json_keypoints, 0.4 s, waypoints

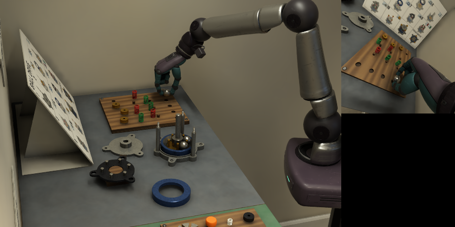R 549 -170 37, 0 -1 -100, 96 26 0, 10, tips 15 28 124, 15 64 125, 6 43 68, -10 40 61, -21 39 54. Base. Camera 454 1466 844, 4 -88 -48, -100 -6 3
{"arm": {"points": [549.1, -169.0, 156.6, 534.2, -174.1, 36.7, 563.6, -166.1, 36.6], "thumb": [15.3, 28.5, 124.1], "index": [15.2, 64.5, 124.8], "middle": [6.1, 43.3, 68.3], "ring": [-9.6, 39.6, 60.8], "little": [-20.6, 39.1, 54.5]}, "base": [0.0, 0.0, 0.000]}

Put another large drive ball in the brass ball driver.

{"arm": {"points": [547.2, -78.1, 205.3, 531.9, -95.8, 87.2, 550.1, -87.8, 85.3], "thumb": [15.2, 36.4, 122.1], "index": [16.1, 56.5, 122.7], "middle": [6.1, 43.4, 64.4], "ring": [-9.5, 40.6, 57.7], "little": [-20.9, 40.2, 51.8]}, "base": [0.1, 0.1, 0.000]}
